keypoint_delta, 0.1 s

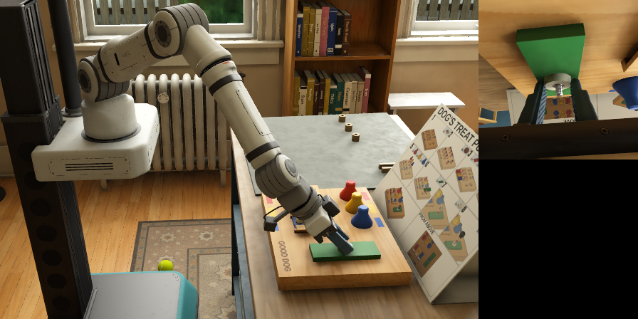R 225 684 966, 67 74 5, -7 -1 100, 29. Base. Camera 751, 0 45 89, 100 0 0

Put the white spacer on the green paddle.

R500502500502499486500499512 B500500500
